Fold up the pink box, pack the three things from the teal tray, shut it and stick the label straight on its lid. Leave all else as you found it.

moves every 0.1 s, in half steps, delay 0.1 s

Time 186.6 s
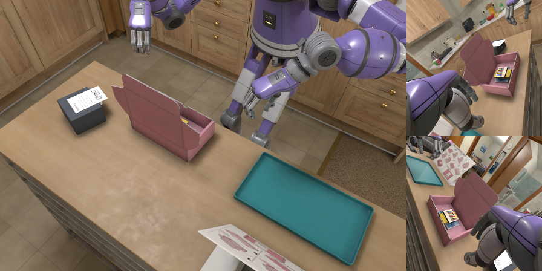C551 R451664474499599489497489401036t515521624i521573625m504572625r487573621e465678543 L535664405490599498597510522031t515476624i521430625m504430625r488429621e637627419

B491469517
B492473515
B494479512
B496484509
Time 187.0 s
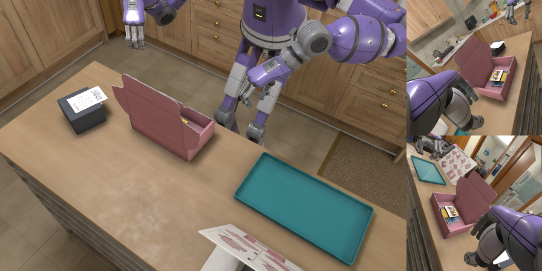C551 R446664480500599489502489401036t515521624i521573625m504572625r487573621e456678549 L533664415490599497596510527031t515476624i521430625m504430625r488429621e635627434

B498491505
hold
hold
hold
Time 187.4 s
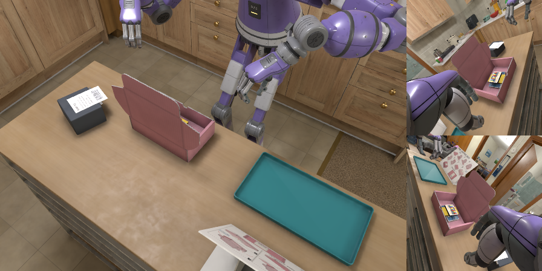C551 R444664481500599489504489401036t515521624i521573625m504572625r487573621e453678551 L533664418490599497595510529031t515476624i521430625m504430625r488429621e634627440

hold
hold
hold
hold
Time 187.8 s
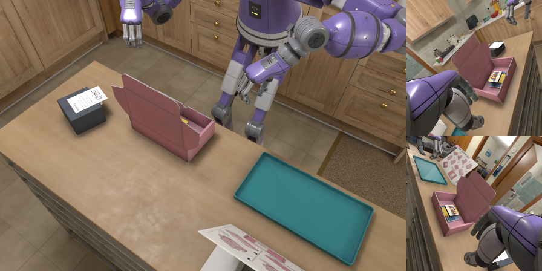C551 R444664481500599489504489401036t515521624i521573625m504572625r487573621e453678551 L533664418490599497595510529031t515476624i521430625m504430625r488429621e634627439

hold
R503500497498498499500
R508496490496492499500
R517494479492486499500e500500494
R528488468486478499500e501500492
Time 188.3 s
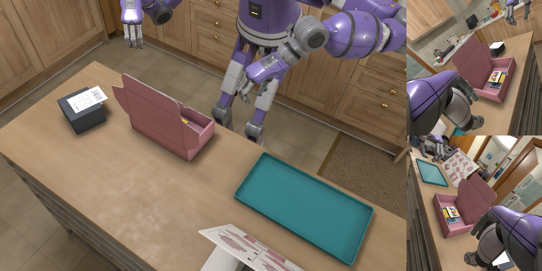C551 R445664479501599487507487401036t515521624i521573625m504572625r487573621e453678550 L533664418490599497595510529031t515476624i521430625m504430625r488429621e634627439

R540482458478470496500e501500487
R552474449472462494500e503500482
R564466441465456491500e504500478
R573454440459454489500e506500474
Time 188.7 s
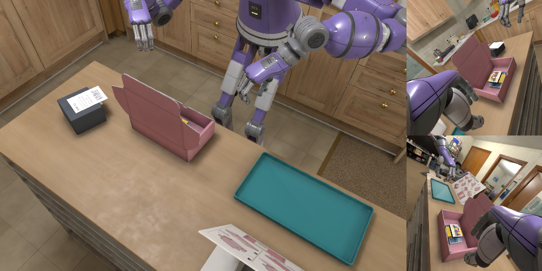C551 R455659469509596472529471409036t515521624i521573625m504572625r487573621e453678548 L533664418490599497595510529031t515476624i521430625m504430625r488429621e634627439

R581442439453452484500e506500472
R585428441446454479500e506500468
R584414443440458472500e509500467
R581402446436462467500e510498463
